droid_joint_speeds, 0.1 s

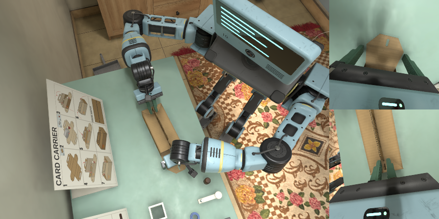R joints 124 67 -76 121 -81 74 -9, 489 -234 80, 20 40 -89, 90 -44 0, 14. L joints 134 3 -102 65 105 -81 124, 591 -20 13, -2 -5 -100, 90 -44 0, 110. Torso joints 254. Base. Camera 787 69 1016, -32 -26 -91, -63 78 0

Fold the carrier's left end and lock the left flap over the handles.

[0.00, 0.00, 0.00, 0.00, 0.00, 0.00, 0.00, 0.87, 0.00, -0.01, 0.00, -0.03, 0.00, -0.01, -0.02, 0.13, 0.000, 0.000, 0.000, 0.00]
